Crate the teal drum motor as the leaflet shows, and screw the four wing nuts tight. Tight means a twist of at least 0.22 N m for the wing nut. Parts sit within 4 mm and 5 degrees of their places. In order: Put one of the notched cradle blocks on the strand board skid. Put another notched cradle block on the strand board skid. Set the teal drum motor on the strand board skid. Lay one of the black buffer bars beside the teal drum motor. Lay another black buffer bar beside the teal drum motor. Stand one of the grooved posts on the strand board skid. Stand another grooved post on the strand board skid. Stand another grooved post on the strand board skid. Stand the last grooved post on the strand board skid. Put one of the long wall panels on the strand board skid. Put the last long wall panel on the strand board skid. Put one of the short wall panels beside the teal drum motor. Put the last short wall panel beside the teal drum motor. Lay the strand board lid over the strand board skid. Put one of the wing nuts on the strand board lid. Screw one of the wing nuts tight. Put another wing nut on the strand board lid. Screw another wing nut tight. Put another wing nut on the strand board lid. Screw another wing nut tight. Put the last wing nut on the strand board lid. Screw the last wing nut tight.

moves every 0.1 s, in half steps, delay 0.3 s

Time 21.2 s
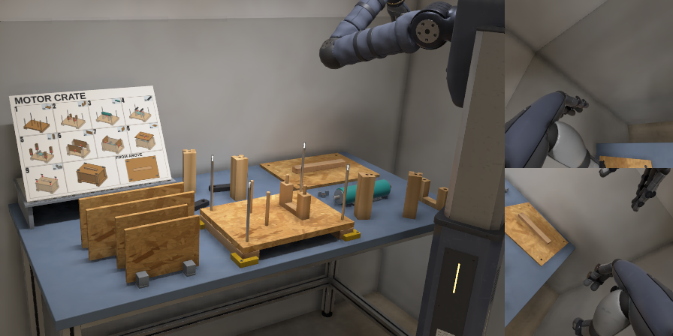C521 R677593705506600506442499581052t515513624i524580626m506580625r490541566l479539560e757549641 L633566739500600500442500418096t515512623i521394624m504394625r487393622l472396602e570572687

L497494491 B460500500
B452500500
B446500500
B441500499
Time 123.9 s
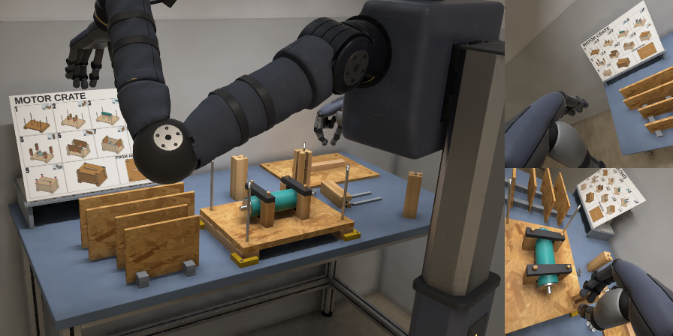C521 R565627640500600500402500518004t515536624i523556626m506555625r490540566l478539559e666561631 L437566514500600500569500428096t515512623i521394624m504394625r487393622l472396602e476572443

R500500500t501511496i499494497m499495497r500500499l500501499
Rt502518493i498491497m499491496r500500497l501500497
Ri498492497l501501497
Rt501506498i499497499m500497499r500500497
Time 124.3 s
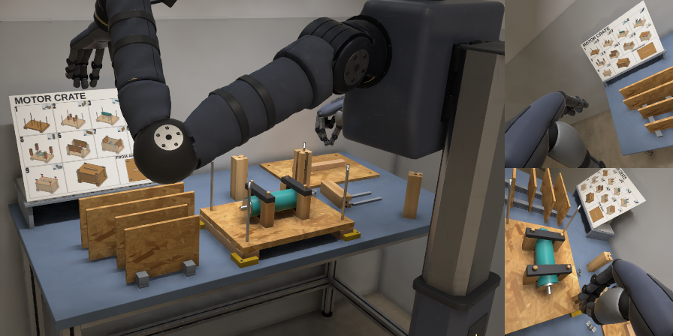C521 R564627640500600500402500518000t515542624i523551625m506551625r490540566l478539559e666562631 L437566514500600500569500428096t515512623i521394624m504394625r487393622l472396602e476572443

Rt500501500i500499500m500499500l500500498
R497490510502498501500t500497501i500503501m500504501
R495476524506496502500t499483502i501513502m500518502r500500501l500500501
R488484551513494504500t500474501i502529501m501529502r500500502l500500504
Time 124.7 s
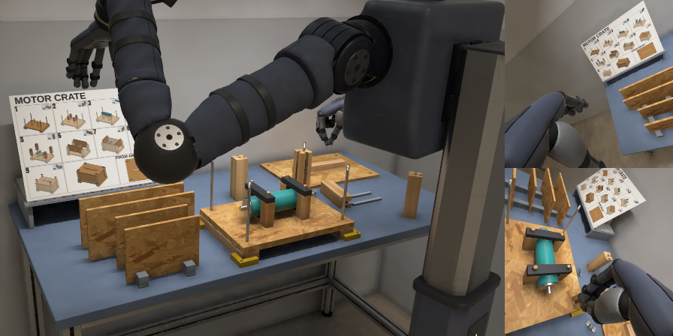C521 R565627640500600500402500518000t515543624i524551625m506550625r490541562l479540556e666561631 L437566514500600500569500428096t515512623i521394624m504394625r487393622l472396602e476572443

R480508580521490507500t500470500i500526500m500528500r500499503
R474524597525486508500t500480499i498517498m500519498r500500502l500500502
R474530603527486508500i499509498r500500502l500500501
R476534604531484508500m500503499
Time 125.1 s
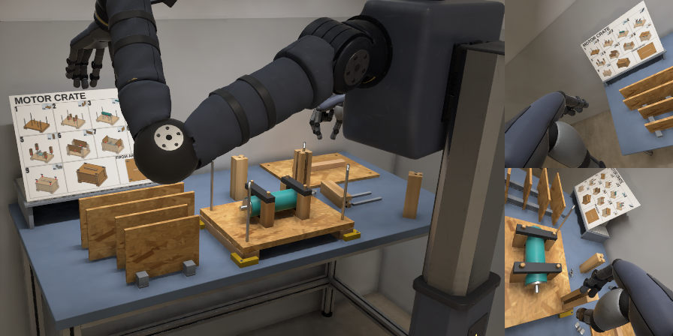C521 R562625651497600509401496513043t515518625i525576627m507577627r490540564l479539559e664563632 L437566514500600500569500428096t515512623i521394624m504394625r487393622l472396602e476572443

R481538601534482506500
R496544587540482506500
R515548567546480508500
R536552534546480506500
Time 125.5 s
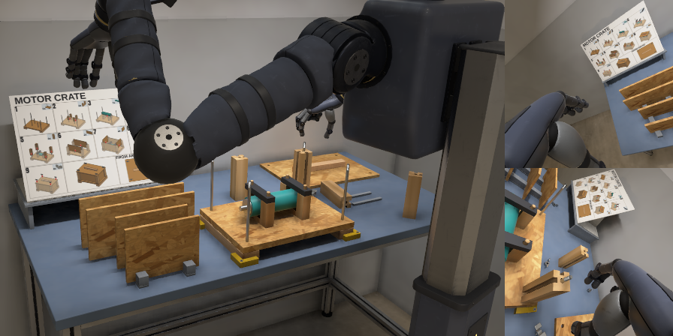C521 R556632674490595530401489499061t515508625i524585625m506585625r490540566l478539559e657569634 L437566514500600500569500428096t515512623i521394624m504394625r487393622l472396602e476572443

R555552498545482503500
R561546473541484502500
R556536461534486500500
R552530455527490500500
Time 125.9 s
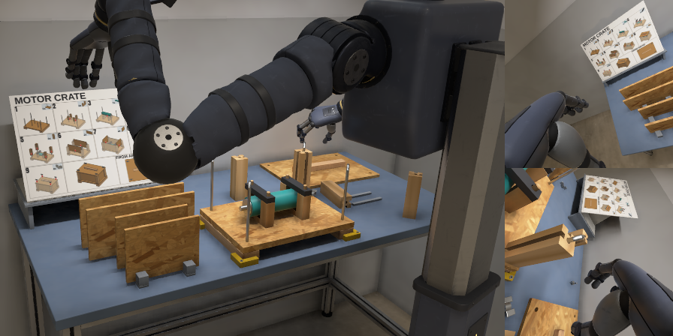C521 R563643684480580557402489481062t515508625i524585625m506585625r490540566l478539560e660572631 L437566514500600500569500428096t515512623i521394624m504394625r487393622l472396602e476572443

R552530455525492499500
R557542451525492499500
R560556447528494498500
R550570459521496498500
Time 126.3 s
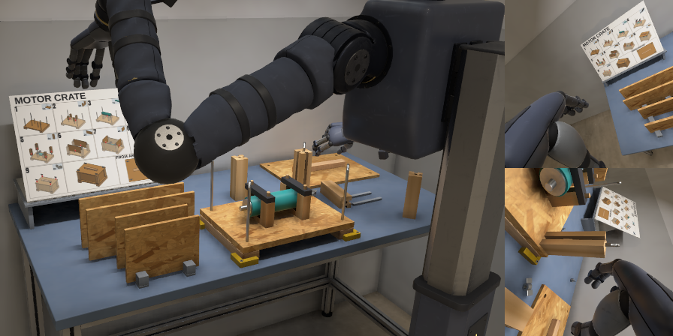C521 R574649675474565571405494471062t515508625i524585625m506585625r490540566l478539560e672581617 L437566514500600500569500428096t515512623i521394624m504394625r487393622l472396602e476572443

R533576475513498498500
R512570487507498498500
R502558494e479536481
R500532500e486522490
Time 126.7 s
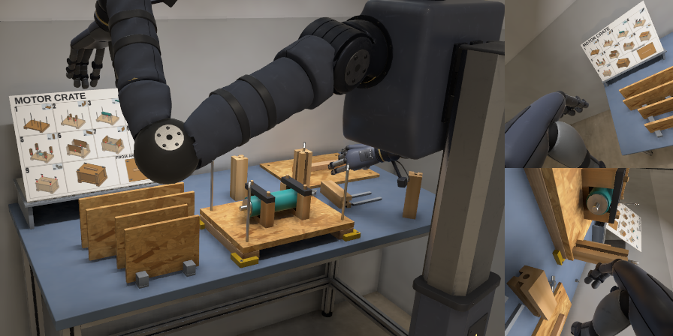C521 R584662667471553580406500466062t515508625i524585625m506585625r490540566l478539560e676592602 L438566514500600500569500428096t515512623i521394624m504394625r487393622l472396602e476572443

Re495506496
hold
hold
R498518499
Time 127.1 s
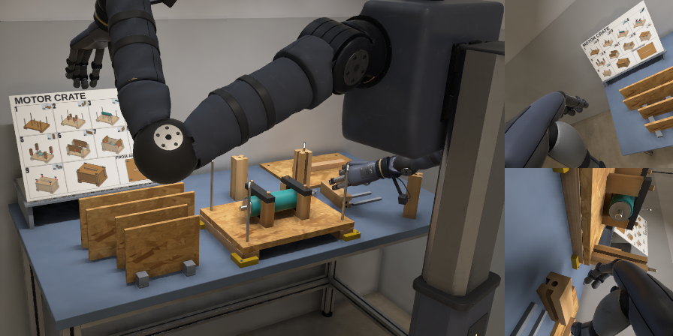C521 R585670666471553580406501466062t515508625i524585625m506585625r490540566l478539560e673596599 L437566514500600500569500428096t515512623i521394624m504394625r487393622l472396602e476572443

R498536499498500499500
R498542499
R499542497497500501500
R501540498
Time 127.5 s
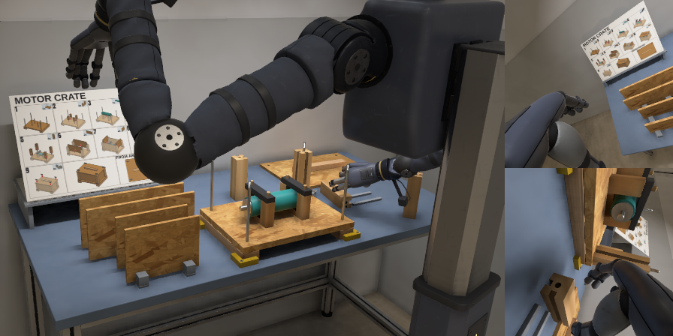C521 R585674666472553580406501466062t515508625i524585625m506585625r490540566l478539560e671598599 L437566514500600500569500428096t515512623i521394624m504394625r487393622l472396602e476572443

R500534500
R500520500
hold
hold
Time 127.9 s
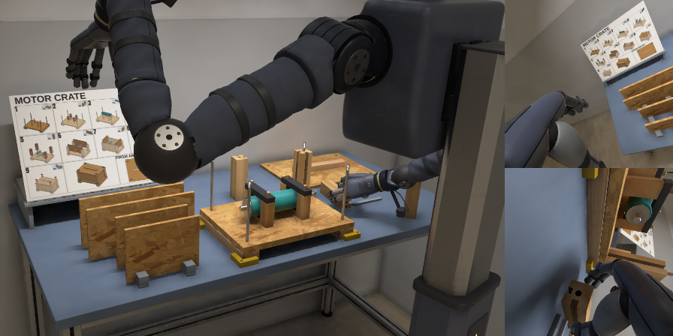C521 R585683666471554579406500466062t515508625i524585625m506585625r490540566l478539560e666602599 L437566514500600500569500428096t515512623i521394624m504394625r487393622l472396602e476572443

hold
Rt500505500i500494500m500495500
R500500500
Rt500505500i500494500m500495500
Rt500504500i500495500m500495500
Rt500504500i500495500m500495500
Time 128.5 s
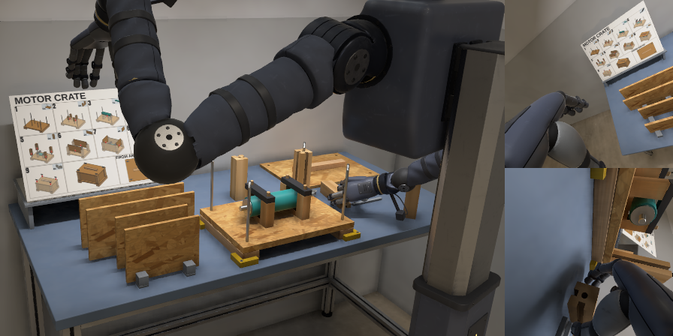C521 R585683666471554579406500466056t515510625i524582625m506583625r490540566l478539560e666603599 L437566514500600500569500428096t515512623i521394624m504394625r487393622l472396602e476572443

Rt500504500i500495500m500495500
Rt500504500i500495500m500495500
Rt500504500i500495500m500495500
Rt500504500i500496500m500495500
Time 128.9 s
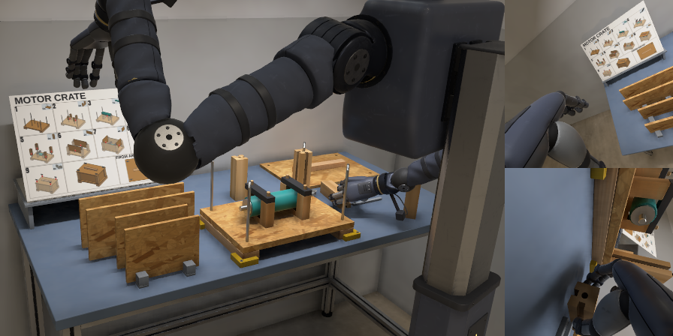C521 R585684666471554579406500466045t515516625i524575625m506576625r490540566l478539560e666603599 L437566514500600500569500428096t515512623i521394624m504394625r487393622l472396602e476572443

Rt500505500i500498500m500495500
Rt500500499i499501500m500495500
Rt500508498i499496499m500497499
Rt501517496i499492498m500494497r500500497l501500497
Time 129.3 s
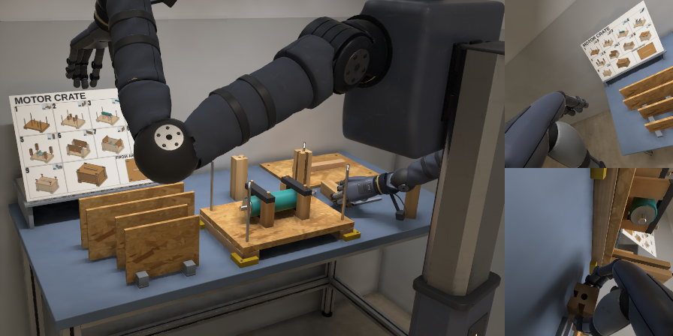C521 R584684666471554579406500466036t515519625i524570625m506571625r490540566l478539560e666603599 L437566514500600500569500428096t515512623i521394624m504394625r487393622l472396602e476572443

Rt501524495i499490498m500492497
R500490500t501521495i499490498m499491497r500500497
R500474500t500514498i499493499m499493498r500500497l501500498
R500456500i499492498m499492497l500500498
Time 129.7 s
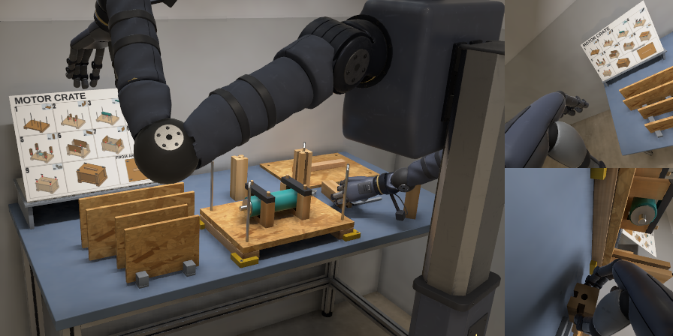C521 R585684666471554579406500466033t515521624i524569625m507570625r490540564l479539558e666603599 L437566514500600500569500428096t515512623i521394624m504394625r487393622l472396602e476572443

R500442500m500492497r500500497l500500498
R500442500t501515496i499491498m500491497r500500497l500500498
R500454500t501518495i499491498m500491497l500501498
R500470500t501521495i499491498r500501498l500501498
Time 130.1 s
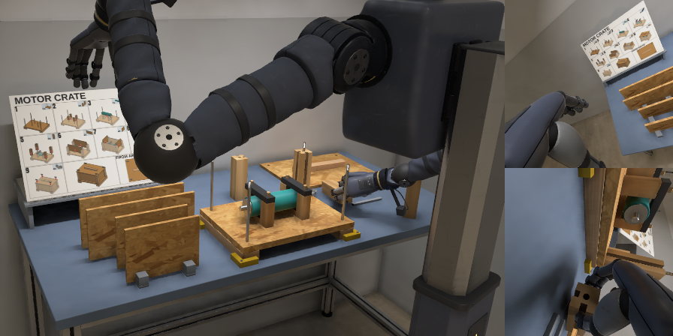C521 R585677666471554579406500466032t515522624i524569625m506570625r491540561l479540555e671598599 L437566514500600500569500428096t515512623i521394624m504394625r487393622l472396602e476572443

R500486500l500501498
hold
Rr499501499l500501499
Rt501518495i499489498m500489497l500501499
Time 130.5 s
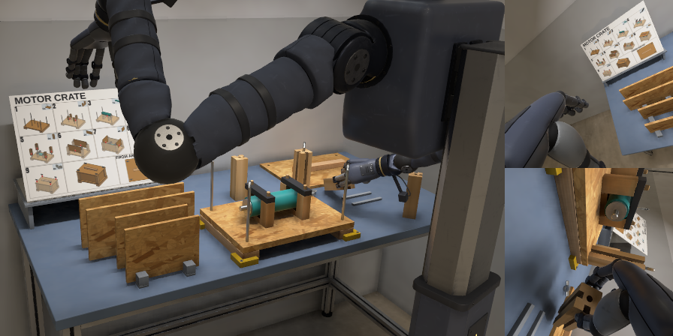C521 R584668666471554579406500466030t515523624i524568625m506569625r491540558l479540553e674595600 L437566514500600500569500428096t515512623i521394624m504394625r487393622l472396602e476572443

B504500500
Rr500502499 B517500500
B532500500
B544500500
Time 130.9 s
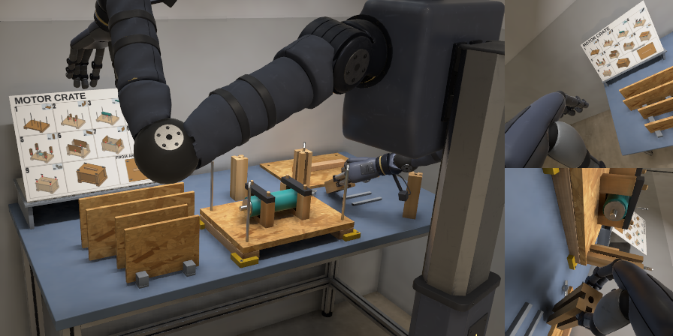C521 R584668666471554579406500466026t515526624i524567625m507568625r490541557l478542551e674595600 L437566514500600500569500428096t515512623i521394624m504394625r487393622l472396602e476572443

B549500500
B546500500
B534500500
B518500500
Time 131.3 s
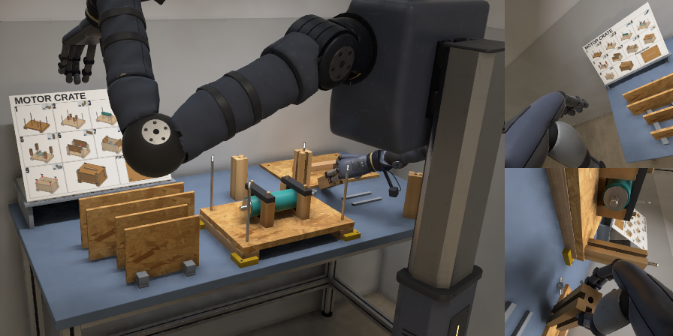C521 R574668676471554579406500466026t515526624i524567625m507568625r490543556l478542551e662595613 L427566525500600500569500428096t515512623i521394624m504394625r487393622l472396602e464572456

hold
hold
hold
hold
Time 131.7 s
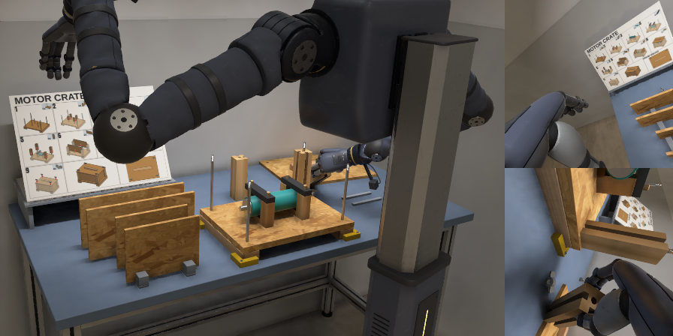C521 R567667684472555579406501467026t517525624i524565625m507566625r490543556l478542551e656594619 L418566533500600500569500427096t515512623i521394624m504394625r487393622l472396602e457572463

hold
hold
hold
R499476504500500500500
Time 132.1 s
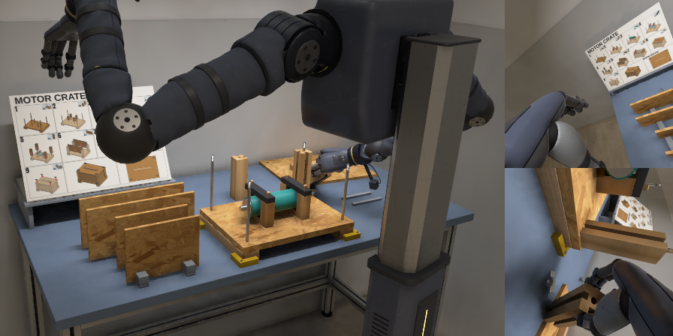C521 R567668684472555579406500466026t517525624i524565625m507566625r490543556l478542551e656594619 L419566533500600500569500428096t515512623i521394624m504394625r487393622l472396602e457572462

R499448504
R499428502
R498416499
R492408500498500499500
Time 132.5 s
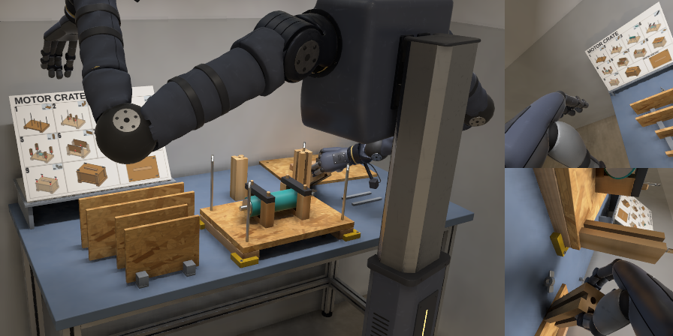C521 R567664684473555579406501467026t516525624i524566625m507566625r490543556l478542551e659591620 L419566534500600500569500428096t515512623i521394624m504394625r487393622l472396602e457572462

R480410504494500498500
R455422511487498494500
R433434515482498490500
R430450518480500490500e453464578
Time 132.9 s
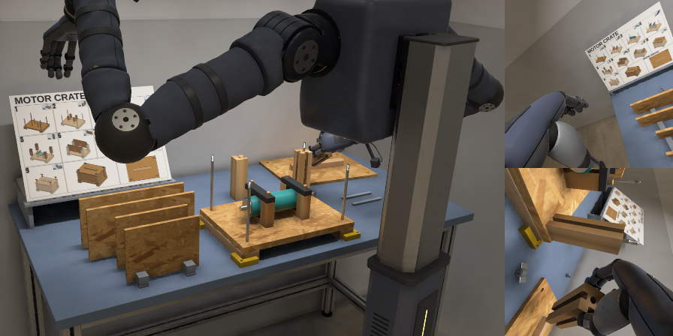C521 R565646684473556578406501467026t516525624i524566625m507566625r490543556l478542551e664579625 L419566533500600500569500428096t515512623i521394624m504394625r487393622l472396602e457572462

R435466515480500490500e451498552
R438474512480498490500e448526534
R428472515480498490500e434546530
R412470519474498488500e407556536
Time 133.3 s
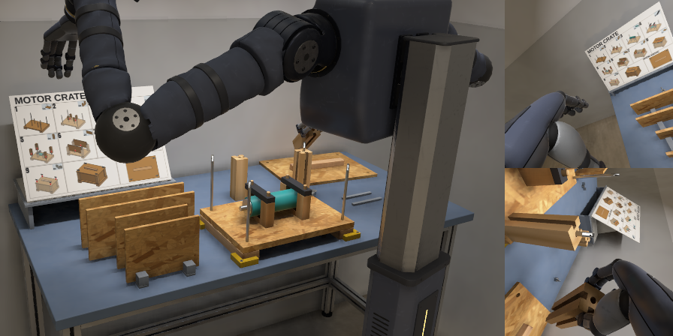C521 R552634687477568570406503466026t516525624i524566625m507566625r490543556l478542551e655572641 L418566534500600500569500428096t515512623i521394624m504394625r487393622l472396602e457572462

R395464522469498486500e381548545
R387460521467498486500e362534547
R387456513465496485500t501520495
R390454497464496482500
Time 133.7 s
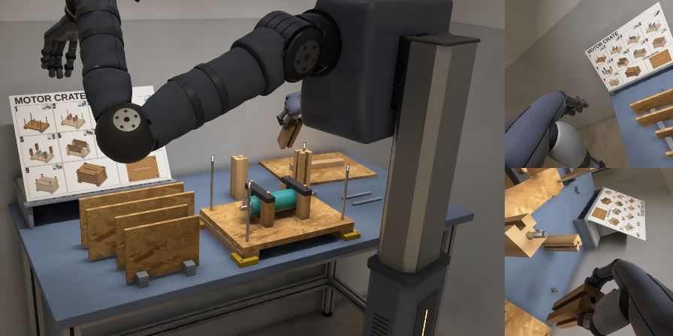C521 R535628690483581556407505464026t516525624i524566625m507566625r490543556l478542551e635583649 L419566534500600500569500428096t515512623i521394624m504394625r487393622l472396602e457572462

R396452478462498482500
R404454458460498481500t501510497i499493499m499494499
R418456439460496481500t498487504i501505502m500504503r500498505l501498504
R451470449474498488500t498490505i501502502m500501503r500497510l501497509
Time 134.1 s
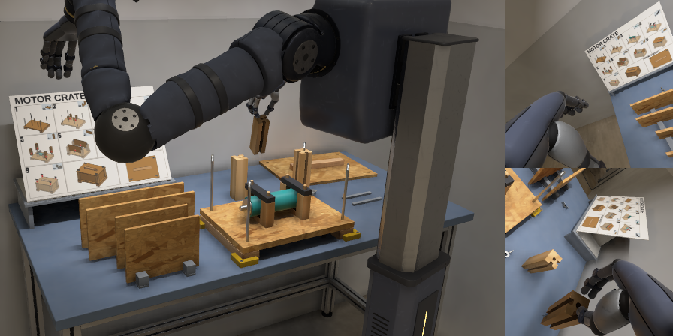C521 R511620691493595531409507460002t517541620i523558623m506559622r490543556l478542551e602583657 L419566534500600500569500428096t515512623i521394624m504394625r487393622l472396602e457572462

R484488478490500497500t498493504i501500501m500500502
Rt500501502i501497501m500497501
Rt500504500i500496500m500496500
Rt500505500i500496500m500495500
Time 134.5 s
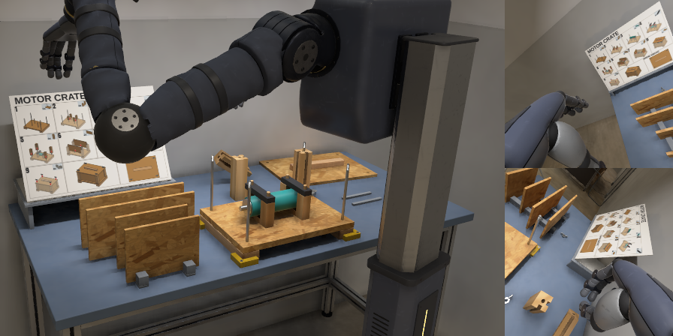C521 R497613680504600508410507457010t515535624i523559625m506559625r490540563l479539557e586579657 L418566534500600500569500428096t515512623i521394624m504394625r487393622l472396602e457572462

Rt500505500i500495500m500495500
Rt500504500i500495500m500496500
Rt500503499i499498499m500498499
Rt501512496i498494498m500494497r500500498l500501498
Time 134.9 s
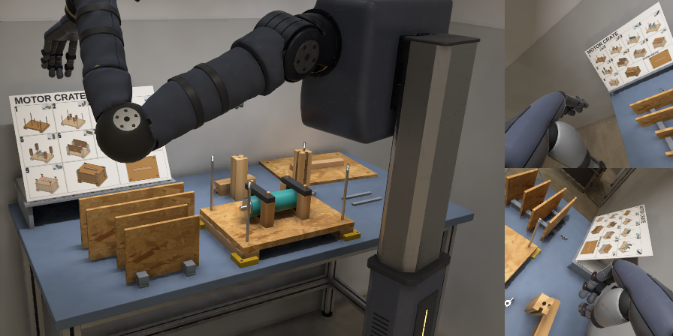C521 R498613680503600508410506457000t515539624i524554625m506554625r490540566l479539560e586579657 L419566534500600500569500428096t515512623i521394624m504394625r487393622l472396602e457572462

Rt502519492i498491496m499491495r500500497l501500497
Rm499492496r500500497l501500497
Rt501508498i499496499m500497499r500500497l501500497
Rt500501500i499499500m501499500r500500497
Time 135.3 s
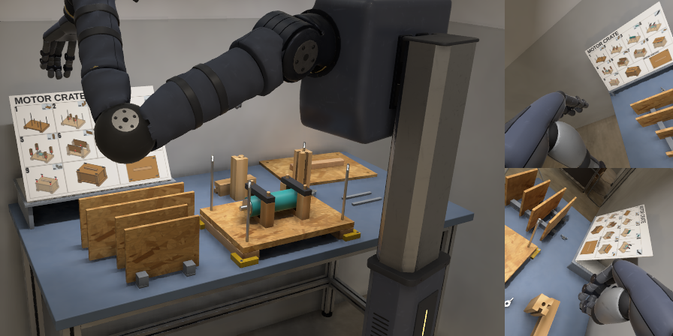C521 R497612680503600508410506457000t515543624i523551625m506551624r490540565l479539559e586579657 L419566534500600500569500428096t515512623i521394624m504394625r487393622l472396602e457572462

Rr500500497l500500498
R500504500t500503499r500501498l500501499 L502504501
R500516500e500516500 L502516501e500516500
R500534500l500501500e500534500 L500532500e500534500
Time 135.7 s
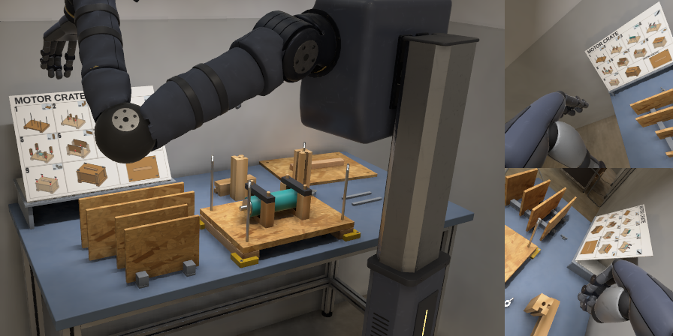C521 R497613680503600508410506457000t515543624i524551626m506550625r490540561l479539555e586579657 L418566534500600500569500428096t515512623i521394624m504394625r487393622l472396602e457572462

R500546500r500501501e500544500 L498546499e502546501
R500550500e501544498 L498550499e504548501
R500544500e501542498 L500546500e502544501
R500538500e500540500 L502540501e500540500
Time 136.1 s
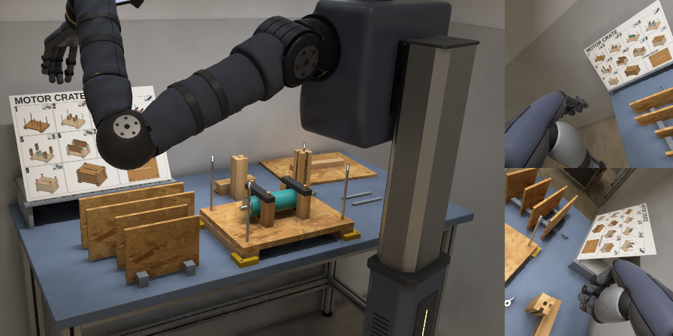C521 R498618680503600508410506457000t515542624i524551626m506550625r490541560l479540554e586585657 L419571534500600500569500428096t515512623i521394624m504394625r487393622l472396602e458579463

R502536501e499540502 L502536501e498538499
R500530500e499538502 L502528501e496530499
R500514500e499522502 L500514500e496516499
hold
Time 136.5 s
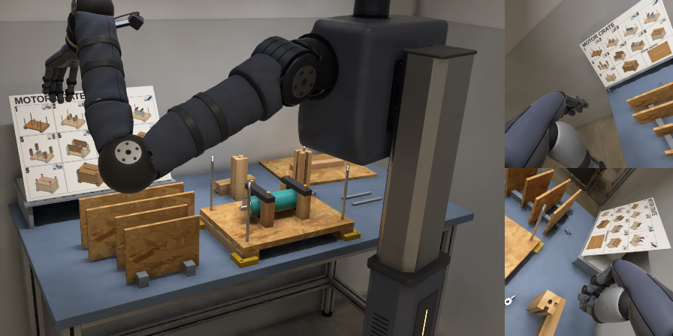C521 R497628680503600508410506457000t515542624i524551626m506550625r490541560l479540554e586594657 L419581534500600500569500428096t515512623i521394624m504394625r487393622l472396602e458588463

hold
hold
hold
R496508501503512497500t501503498m499499499 L500502500
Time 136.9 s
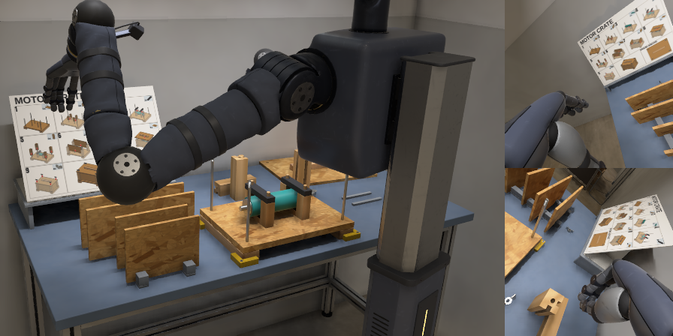C521 R497630680503600508410506457000t515542624i524551626m506550625r490541561l479540554e586597657 L418584534500600500569500428096t515512623i521394624m504394625r487393622l472396602e457590462

R491512501506526495500t500495500i501505501m500507501r500500501l500500501
R489516501508540494500t500479501i503519502m500519502r500500502l500500502
R487520500511548493500t500470501i502531501m500529502r499501503l500500503
R485522500513550491500t500472500i499527499m500527500r499500503
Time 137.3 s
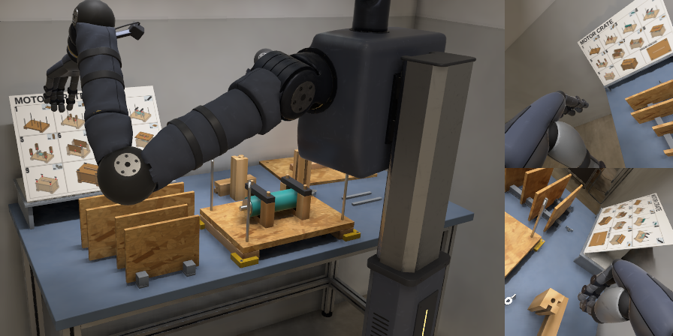C521 R497631680505599509408508463000t515542624i524551626m506551625r490541561l479540554e586598657 L419584534500600500569500428096t515512623i521394624m504394625r487393622l472396602e457590463

R485522502515552492500t500484499i498516498m500517498l500500502
R484522504517552493500
R485522502519550493500r500499501l500499501
R485522502520550496500
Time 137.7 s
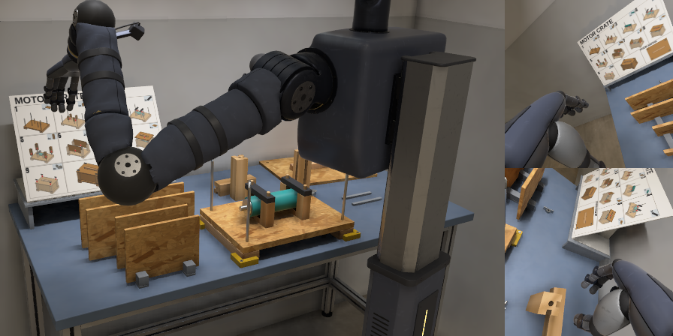C521 R494636680515598514401515498054t515512625i525581626m506582626r490542564l478540558e585600655 L419584534500600500569500428096t515512623i521394624m504394625r487393622l472396602e457590462

R485524500522550496500r500499501
R485524502524550497500l501499501
R485524502524550497500
R485526502524548497500
